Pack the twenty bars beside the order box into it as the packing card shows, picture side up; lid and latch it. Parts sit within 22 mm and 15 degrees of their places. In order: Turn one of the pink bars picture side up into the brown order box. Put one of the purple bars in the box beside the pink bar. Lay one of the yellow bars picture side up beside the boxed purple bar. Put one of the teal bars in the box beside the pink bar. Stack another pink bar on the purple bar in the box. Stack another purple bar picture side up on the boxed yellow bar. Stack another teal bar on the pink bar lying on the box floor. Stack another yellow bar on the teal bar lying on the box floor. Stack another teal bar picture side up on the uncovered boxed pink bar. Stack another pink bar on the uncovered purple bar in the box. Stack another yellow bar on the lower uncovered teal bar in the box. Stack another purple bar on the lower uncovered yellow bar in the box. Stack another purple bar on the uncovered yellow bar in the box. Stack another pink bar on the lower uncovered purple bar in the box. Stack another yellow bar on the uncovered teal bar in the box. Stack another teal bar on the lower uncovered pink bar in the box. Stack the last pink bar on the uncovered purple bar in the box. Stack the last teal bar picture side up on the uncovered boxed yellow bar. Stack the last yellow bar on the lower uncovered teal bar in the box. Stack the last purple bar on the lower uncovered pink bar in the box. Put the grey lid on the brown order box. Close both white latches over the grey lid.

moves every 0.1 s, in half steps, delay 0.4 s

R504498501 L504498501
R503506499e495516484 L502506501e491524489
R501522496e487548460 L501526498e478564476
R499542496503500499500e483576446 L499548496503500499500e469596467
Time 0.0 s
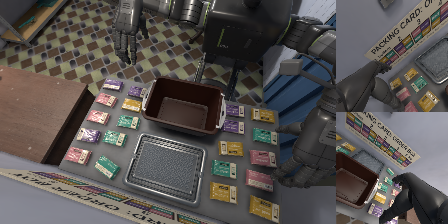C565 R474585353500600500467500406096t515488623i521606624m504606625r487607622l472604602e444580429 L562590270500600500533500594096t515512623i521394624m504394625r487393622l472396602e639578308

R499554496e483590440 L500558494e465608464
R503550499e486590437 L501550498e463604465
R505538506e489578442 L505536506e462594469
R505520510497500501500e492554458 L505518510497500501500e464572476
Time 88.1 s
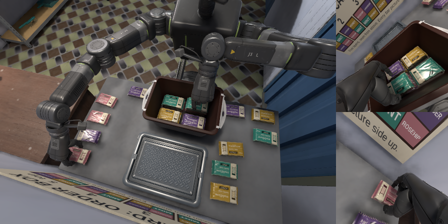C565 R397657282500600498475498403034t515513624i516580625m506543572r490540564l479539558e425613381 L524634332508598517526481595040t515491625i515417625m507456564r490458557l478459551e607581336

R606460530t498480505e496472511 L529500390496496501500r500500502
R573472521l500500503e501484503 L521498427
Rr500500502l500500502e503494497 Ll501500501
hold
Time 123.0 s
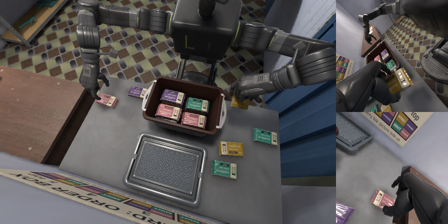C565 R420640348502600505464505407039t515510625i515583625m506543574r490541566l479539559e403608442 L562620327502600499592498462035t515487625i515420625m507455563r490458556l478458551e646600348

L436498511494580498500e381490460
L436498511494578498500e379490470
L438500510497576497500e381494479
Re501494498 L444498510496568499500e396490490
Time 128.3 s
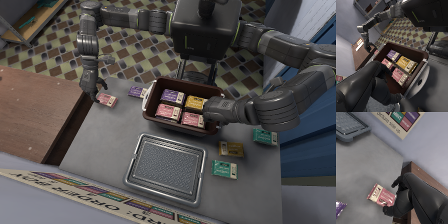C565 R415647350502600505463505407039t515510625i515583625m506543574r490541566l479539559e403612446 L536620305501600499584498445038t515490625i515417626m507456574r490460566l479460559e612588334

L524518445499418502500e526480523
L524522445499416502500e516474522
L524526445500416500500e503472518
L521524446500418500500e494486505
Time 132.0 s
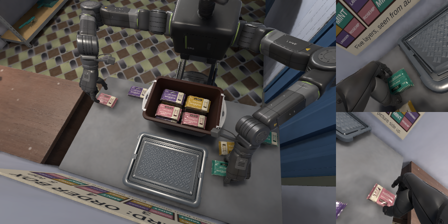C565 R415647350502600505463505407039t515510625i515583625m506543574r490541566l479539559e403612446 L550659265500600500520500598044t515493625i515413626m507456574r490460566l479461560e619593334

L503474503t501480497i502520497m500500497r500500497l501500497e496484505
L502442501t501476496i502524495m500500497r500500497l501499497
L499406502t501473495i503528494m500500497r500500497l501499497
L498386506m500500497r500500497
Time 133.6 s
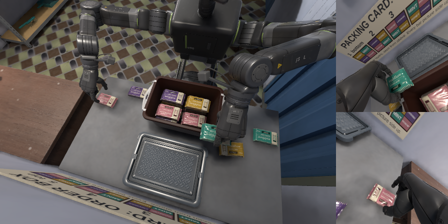C565 R415647350502600505463505407039t515510625i515583625m506543574r490541566l479539559e403612446 L534619293500600500525500597034t515487625i515420625m507456563r490458557l478458552e616572345

L483506534
hold
hold
hold
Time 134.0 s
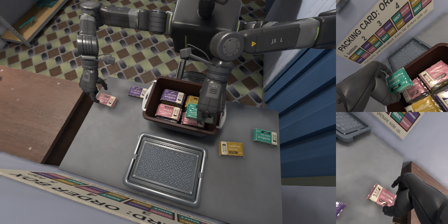C565 R415647350502600505463505407039t515510625i515583625m506543574r490541566l479539559e403612446 L524618312500600500527500596034t515487624i515420625m507455563r490458556l478458551e610568346

L504496501
hold
hold
L501496503
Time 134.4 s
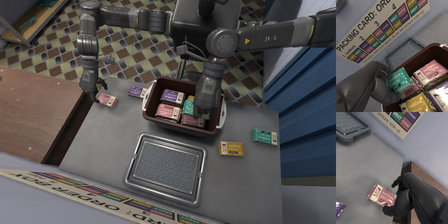C565 R415647350502600505463505407039t515510625i515583625m506543574r490541566l479539559e403612446 L522619314500600501527499596034t516487624i515420625m507455563r490458556l478458551e608567346

hold
Lt501473495
L504496501
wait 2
R504512501t500495500i500505500 L503522503
R504526501499498502500 L503548503
R504538501 L503576503e497520482
R504540501 L502580501499502502500e493522481
R503536503 L503570503e493522481
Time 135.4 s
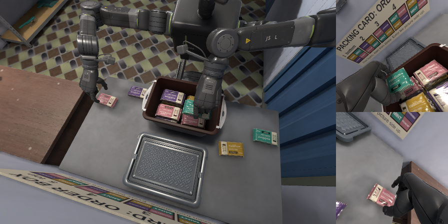C565 R415647350502600505463505407039t515510625i515583625m506543574r490541566l479539559e403612446 L522619314500600501527499596034t515487624i515420625m507455563r490458556l478458551e609567346

R503528503500500500500 L503548503e494516486
R501514503 L503524503
hold
R502498501 L502498501
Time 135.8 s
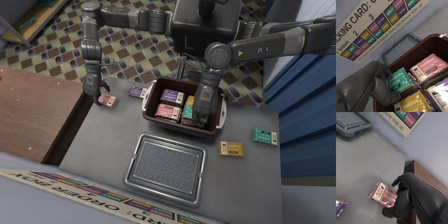C565 R416655350501600505464505407046t515505625i515588625m506543574r490541566l479539559e403614446 L522632315500600501528499596034t515487624i515420625m507455563r490458556l478458551e608571343

hold
hold
hold
Rt500502500i500497500 Lt501479497i502521497
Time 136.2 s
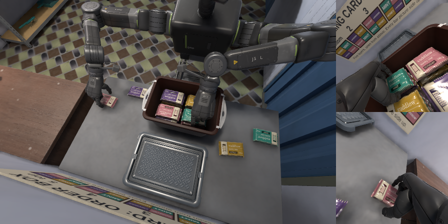C565 R416659350501600505464505407046t515505625i515588625m506543574r490541566l479539559e403614447 L522639315500600500528500596034t515487624i515420625m507455563r490458556l478458551e608573341

R502498501t500508500i500491500 L502494501t500493500i500507500
Rt500512500i500487500 Lt500501500i500499500
R502500501t500511500i500494500 L502490501t500501500i500499500
R503500503t500502500i500496500 L503474503t500501500i500499500
R503496503t501512499i501487499m500500497r500500498l500501498 L506452502t500502500i500498500
R501474503t502522497i503476496r500500497l501500497 L518430497t500503500i500498500m500501504r500502502l500501501
R504446499t502524496i503475495m500500497l501500497 L536416493t500501500m500501506r500501504l501503503
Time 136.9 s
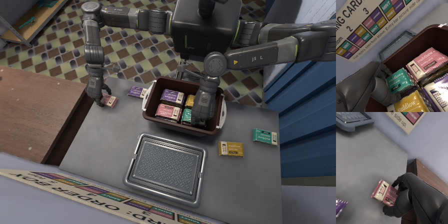C565 R416659350501600505464505407036t515511625i515581625m506543574r490541566l479539559e403614447 L522639315500600501528500596036t515488625i515419626m507455563r490458556l478458551e608573341

R520414498t502527495i503473494m500500497r500500497l501501497 L569432488503498499500m500500506l500501503e563512514
R539400498500498500500i502473494m500500497r500500497l501500498 L596460482m500500506r500501506l501501505
R563406493m500500497r500500497l500500498 L613488475t500499500m500500505
R585422489500496500500m500500497r500500497l500500498e505450458 L615496476503500499500r500501505l501501504
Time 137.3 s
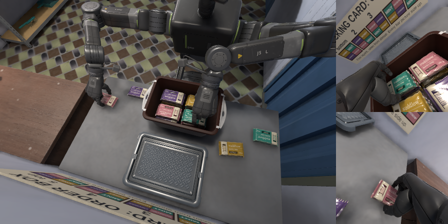C565 R416658350502600505464505407035t515512625i515580626m506544572r490541564l479539557e403614447 L523631314500600500528500596040t515491625i515417626m507456564r490458557l478458552e610571343

R600436490500496500500e509442451 L614498478m500500502r500500502l500500502
R602444490500496500500m500500497r500501497l500501498e515440446 L612498479503500499500r500500501l500500502e583560524
R604446491500496500500e519440441 L612500477503500499500
R604446489500496500500e526436437 L613508475
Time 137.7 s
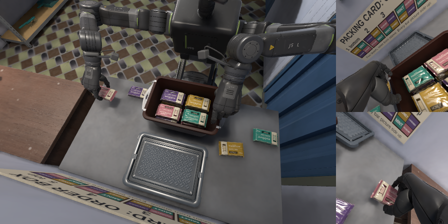C565 R422641349502600505465505407034t515513625i515579625m506544568r490540560l479539554e403609442 L540621311500600502527499596039t515491624i515416626m507456572r490460563l479460557e626575347

R604446489500496500500t501527495m500501498r499501499l500501499 L608518478503498499500
R604446489500496500500e534446427 L605532479
R604450489500496500500 L597548480
R606456490501496498500 L590562482501500498500
